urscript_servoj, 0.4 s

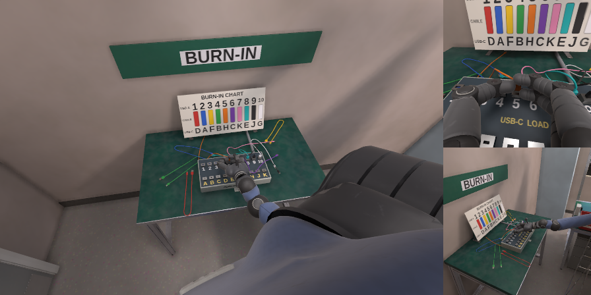R joints -25 19 -3 114 21 -30 113, 621 -449 89, 86 -29 -42, -35 -93 -9, 1, tips 0 -14 160, 15 2 159, -15 15 162. Torso joints 942. Base. Head -35 50. Camera 113 -50 953, 53 -36 -77, -57 -82 0
servoj([-0.4286, 0.3382, -0.0464, 1.9929, 0.3621, -0.5181, 1.9769])
rq_move(254)
set_thumb([0.000, -0.014, 0.160])
set_index([0.015, 0.002, 0.159])
set_middle([-0.015, 0.015, 0.162])
set_torso([0.942])
set_base([0.000, 0.000, 0.0000])
set_head([-0.6096, 0.8740])

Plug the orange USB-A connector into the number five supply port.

servoj([-0.4281, 0.3412, -0.0467, 1.9828, 0.3478, -0.5126, 1.9893])
rq_move(255)
set_thumb([0.000, -0.004, 0.154])
set_index([0.015, -0.002, 0.157])
set_middle([-0.015, 0.004, 0.156])
set_base([0.000, 0.000, 0.0004])
set_head([-0.6075, 0.8730])
